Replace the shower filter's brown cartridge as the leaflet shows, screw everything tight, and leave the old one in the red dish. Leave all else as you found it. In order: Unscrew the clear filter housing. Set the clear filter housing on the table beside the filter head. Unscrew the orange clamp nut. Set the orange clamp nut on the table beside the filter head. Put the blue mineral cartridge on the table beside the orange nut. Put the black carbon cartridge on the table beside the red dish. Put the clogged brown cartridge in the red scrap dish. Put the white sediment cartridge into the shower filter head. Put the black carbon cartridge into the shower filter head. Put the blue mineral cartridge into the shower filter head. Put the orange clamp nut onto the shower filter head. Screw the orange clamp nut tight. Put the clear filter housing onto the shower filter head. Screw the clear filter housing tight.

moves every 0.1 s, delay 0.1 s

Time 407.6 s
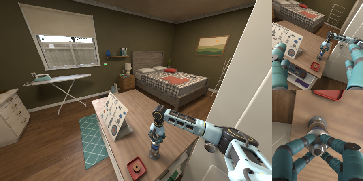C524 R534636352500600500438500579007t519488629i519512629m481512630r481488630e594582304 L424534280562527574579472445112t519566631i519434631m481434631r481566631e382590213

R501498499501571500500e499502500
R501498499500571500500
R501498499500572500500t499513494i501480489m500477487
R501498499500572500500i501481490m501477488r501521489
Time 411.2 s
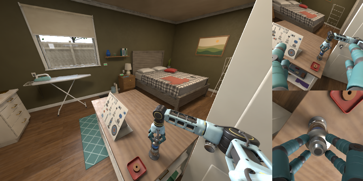C524 R534636352499600500400499502028t518478631i519522631m481522631r481478631e594580304 L423534280562527574579472445112t519566631i519434631m481434631r481566631e382590213

R500499499500429500500
R500500499500429500500e499496502
R500500499501429500500
R500499499501428500500
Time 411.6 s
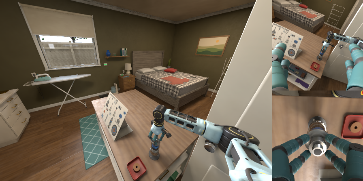C524 R534636352499600499432499426028t518478631i519522631m481522631r481478631e594579304 L423534280562527574579472445112t519566631i519434631m481434631r481566631e382590213

R501499499501430500500
R501499499500437500500
R500499499500447500500
R500500499500465500500
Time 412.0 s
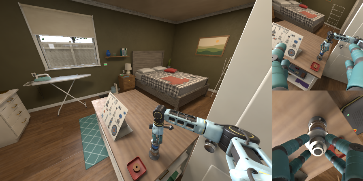C524 R534636352500600499502499400028t518478631i519522631m481522631r481478631e594579305 L423534280562527574579472445112t519566631i519434631m481434631r481566631e382590213

hold
hold
hold
hold
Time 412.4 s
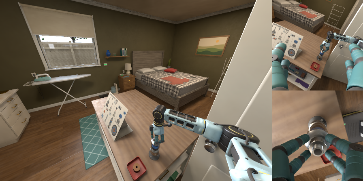C524 R534636352500600499518499402028t518478631i519522631m481522631r481478631e594579305 L423534280562527574579472445112t519566631i519434631m481434631r481566631e382590213

R500499499500502500500t500505500i500495500m500495500r500507499
R500499499500503500500t500511500i500489500m500489500r500511499
R500499499500504500500t500511500i500489500m500489500r500508500
R501499499500506500500t500505500i500496500m500496500
R501499498500512500500t500504498i500493497m500493497r500507497
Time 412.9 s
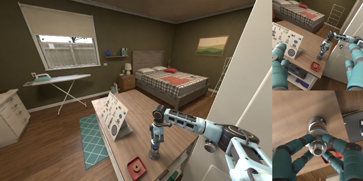C524 R534636352500600499514499401012t518486631i519515631m481515631r481485631e594579305 L423534280562527574579472445112t519566631i519434631m481434631r481566631e382590213

R501500498500521500500t500515493i500477488m500476488r500524488
R500500499500538500500t500525486i500465477m500464477r500536476
R501499499500552500500t500520489i500471483m500470483r500530482
R501498499500562500500t500519489i500471482m500470482r500530481e499500501
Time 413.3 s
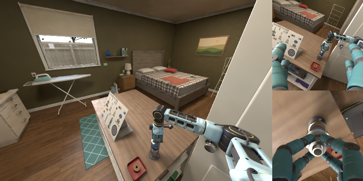C524 R534637352500600499483499401005t519489629i519511630m481512630r481489630e594579304 L424534280562527574579472445112t519566631i519434631m481434631r481566631e382590213

R501498499500566499500t500521488i500468478m500467478r500533478
R500498499500567499500t499523486i500464474m500464474r500537473
R501498499500567499500t499523486i500463472m500462472r500538471
R501498499500567500500
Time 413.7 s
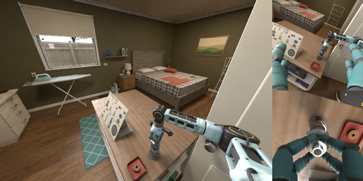C524 R534637352500600500419499441003t520491628i519511629m481511630r481489630e594580304 L424534280562527574579472445112t519566631i519434631m481434631r481566631e382590213

R501498499500567500500
R501498499500567500500
R501498499500568500500
R501497499500568500500
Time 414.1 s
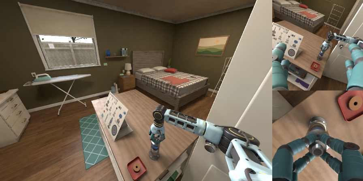C524 R534637352500600500401500516003t520491628i519510629m481511630r481489630e594581304 L424534280562527574579472445112t519566631i519434631m481434631r481566631e382590213

R501497499500567500500e498501501
R501497499500567500500
R501497499500567500500
R501497499500567500500
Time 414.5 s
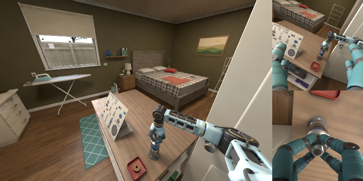C524 R534637352500600500443500582003t520491628i519510629m481511629r481489630e594582303 L424534280562527574579472445112t519566631i519434631m481434631r481566631e382590213

R501497499500567500500
R501497499500567501500
R501497499500567501500
R501497499500562500500
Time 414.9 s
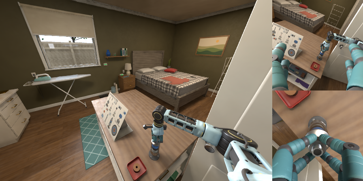C524 R534637352500600500518500598003t520491628i519510629m481511629r481489630e593584303 L424534280562527574579472445112t519566631i519434631m481434631r481566631e382590213

R501497499500556500500e498501501
R501497498501548500500
R501497498501542500500
R501496498500538500500t498519489i500468475m500462473r500537473
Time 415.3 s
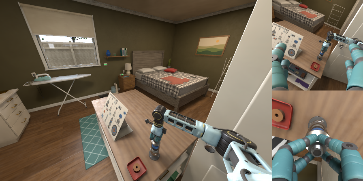C524 R534637352500600500570500571000t520495627i519506629m481513630r481489630e593584302 L424534280562527574579472445112t519566631i519434631m481434631r481566631e382590212

R502496498500535500500t499518490i500470477m500462474r500536474
R502496498500525500500t499517490r500536475
Ri500473478m500461475r500535476
Rt499517490i500474479r500535476
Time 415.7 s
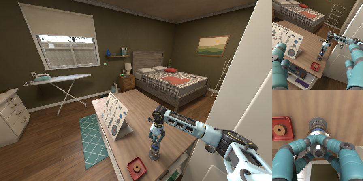C524 R534637352500600501588500548000t519494627i519503629m481517631r481489630e594585302 L424534280562527574579472445112t519566631i519434631m481434631r481566631e383590212

Ri500475480m500461476r500534478
Rt500517491r500533478
Rt500516491i500476481m500462477
Rt500512494i500481485m500466481r500528483
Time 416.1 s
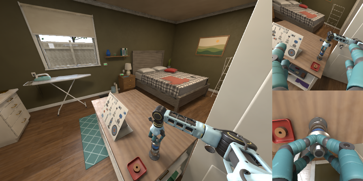C524 R534637352500600501589500545000t519493628i519503629m481517631r481489630e593585302 L424534280562527574579472445112t519566631i519434631m481434631r481566631e383590212

Rt499494501i500502497m500487494r500507496
Rt499472504i500530503m500515500r500479502
Rt500470504i500540502m500525500r500468501
Rt500471502i500547502m500528500r500464501
Ri500531499m500519500r500477499
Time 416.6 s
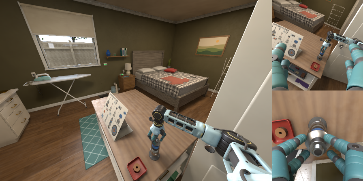C524 R534636352500600501590500543054t519464632i519534631m481536631r481464632e593585303 L424534280562527574579473445112t519566631i519434631m481434631r481566631e382590213

R501501499i500511499m500507499r500492499
Ri500500501m500501500
R499495499i500497501m500499500r500502500
R500484499
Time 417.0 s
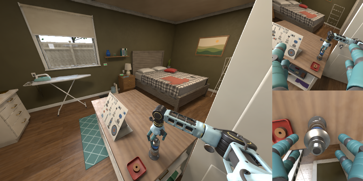C524 R534636352500600500591500542071t519457631i519545631m481544631r481456631e593585303 L423534280562527574579472445112t519566631i519434631m481434631r481566631e382590213

R501470496503498500500i500498500
R502458493507494501500
R503452488512489501500
R503451484515486501500
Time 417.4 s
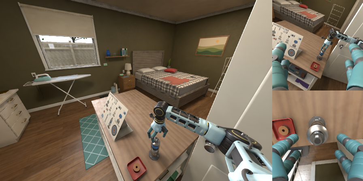C524 R534624350499600508588497547070t519457631i519543631m481543631r481457631e596580302 L424534280562527574579472445112t519566631i519434631m481434631r481566631e382590213

R503456482515486501500
R503464484513488500500
R502476489509492500500
R501487494
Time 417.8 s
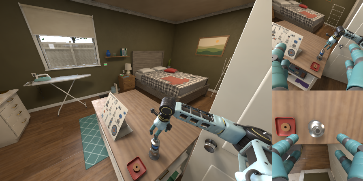C524 R535611346497597524581488558070t519457631i519543631m481543631r481457631e603572298 L423534280562527574578472444112t519566631i519434631m481434631r481566631e382590214

R501495497501498500500
hold
hold
hold
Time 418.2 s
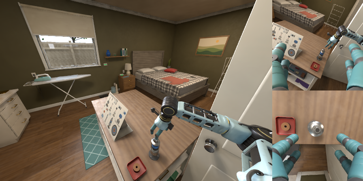C524 R535610345496597524580488559070t519457631i519543631m481543631r481457631e604571297 L423534280562527574579472445112t519566631i519434631m481434631r481566631e382590213

hold
hold
hold
hold
hold
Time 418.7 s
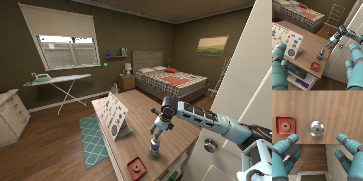C524 R535610345496597524580488559070t519457631i519543631m481543631r481457631e604571297 L423534280562527574579472445112t519566631i519434631m481434631r481566631e382590213

hold
hold
hold
hold
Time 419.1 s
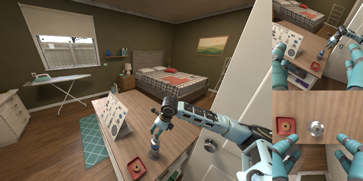C524 R535610345496597524580488559070t519457631i519543631m481543631r481457631e604571297 L423534280562527574579472445112t519566631i519434631m481434631r481566631e382590213

done
